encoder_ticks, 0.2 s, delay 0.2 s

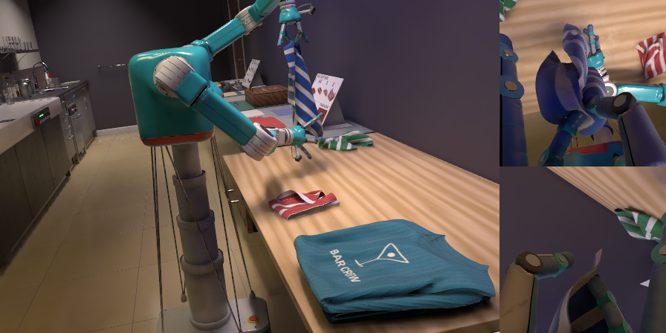R joints 45 8 -76 82 -37 -59 17, 512 87 935, 91 37 -18, -31 91 27, 23, tips 0 -20 123, 93 0 112, 0 17 122, -92 0 112. L joints 107 48 -64 86 -69 102 18, 453 120 1295, 8 -11 -99, 66 -74 13, 0, tips 0 8 121, 83 0 119, 0 -3 118, -84 0 118. Torso joints 530. Base. Camera 176 -1625 1357, 3 96 -29, 99 -7 -11
2559,2140,1180,2985,1623,1379,2244,23,0,-20,123,93,0,112,0,17,122,-92,0,112,3267,2596,1322,3029,1263,3207,2255,0,0,8,121,83,0,119,0,-3,118,-84,0,118,530,0,0,2048

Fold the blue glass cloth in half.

2562,2136,1182,2975,1623,1385,2247,3,0,-8,118,94,0,111,0,2,116,-94,0,110,3267,2596,1322,3029,1263,3207,2255,0,0,-15,102,85,0,117,0,25,92,-85,0,118,530,0,0,2048
